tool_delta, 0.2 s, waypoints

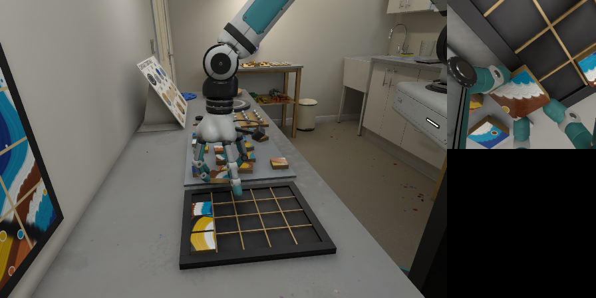R -26 308 547, -7 100 -5, -99 -8 -7, 47, tips 0 -32 147, 108 -35 133, 18 25 147, -18 25 147, -106 -35 135. Camera 364, -2 41 91, 100 4 0

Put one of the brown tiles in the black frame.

R530532505497502499485t500503499i500500500m499497499r500498500l500500500
